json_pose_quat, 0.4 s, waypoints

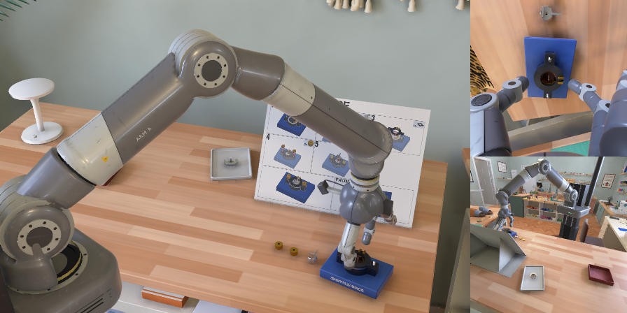R 649 -232 84, 0 0 -100, 99 17 0, 67, tips 0 -46 176, 30 119 162, 0 44 178, -30 122 159. Base. Camera -292 -786 1013, 60 59 -54, 69 -73 -3
{"arm": {"position": [0.649, -0.232, 0.084], "rotation": [0.002, 0.644, 0.765, 0.000], "gripper": 0.067, "thumb": [0.000, -0.046, 0.176], "index": [0.030, 0.119, 0.162], "middle": [0.000, 0.044, 0.178], "ring": [-0.030, 0.122, 0.159]}, "base": [0.000, 0.000, 0.000]}

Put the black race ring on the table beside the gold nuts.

{"arm": {"position": [0.650, -0.232, 0.064], "gripper": 0.068, "index": [0.030, 0.124, 0.157], "middle": [0.000, 0.045, 0.178], "ring": [-0.030, 0.125, 0.156]}}
